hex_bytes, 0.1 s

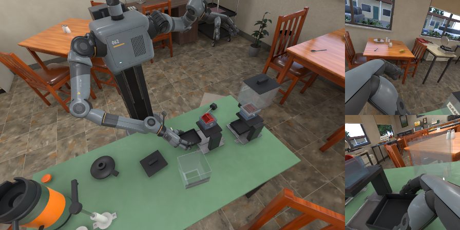R 27 776 489, 71 62 32, 43 -2 -90, 80, tips 13 -3 124, 27 89 125, 6 99 124, -14 42 56. L 260 390 875, 34 67 -66, -89 1 -45, 96, tips 17 13 122, 29 -106 123, 6 -107 125, -18 -107 121. Base. Camera 840, -5 76 65, 100 7 0

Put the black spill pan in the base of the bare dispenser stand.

86080788A80C81E80F51E8008008008008008008008008008008008007FE7FE7FC800800800000800800800800800800800800800800800800800800800
